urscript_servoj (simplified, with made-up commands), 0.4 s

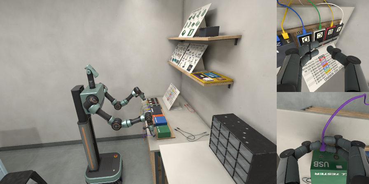R joints 40 7 66 8 -98 -102, 648 -285 857, 15 4 -99, -16 99 2, 5, tips 0 -12 129, 12 9 130, -12 12 131. L joints 33 -7 98 -43 -99 -109, 624 333 1015, 40 57 -72, -10 80 59, 18, tips 0 18 145, 12 -17 146, -12 -17 147. Torso joints 701. Base. Camera 510 -1491 1800, 2 94 -35, 100 -5 -8
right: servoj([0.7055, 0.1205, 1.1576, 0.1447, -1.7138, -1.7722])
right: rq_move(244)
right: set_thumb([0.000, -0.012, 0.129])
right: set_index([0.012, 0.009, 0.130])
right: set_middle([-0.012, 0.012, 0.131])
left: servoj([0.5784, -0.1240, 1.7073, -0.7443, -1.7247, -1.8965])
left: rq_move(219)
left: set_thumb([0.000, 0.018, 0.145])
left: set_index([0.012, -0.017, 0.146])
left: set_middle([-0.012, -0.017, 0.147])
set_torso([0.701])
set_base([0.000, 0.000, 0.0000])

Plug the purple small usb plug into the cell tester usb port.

right: servoj([0.6974, 0.1173, 1.1702, 0.1320, -1.6809, -1.7649])
right: rq_move(255)
right: set_thumb([0.000, -0.004, 0.125])
right: set_index([0.012, 0.004, 0.127])
right: set_middle([-0.012, 0.003, 0.127])
left: set_index([0.012, -0.018, 0.147])
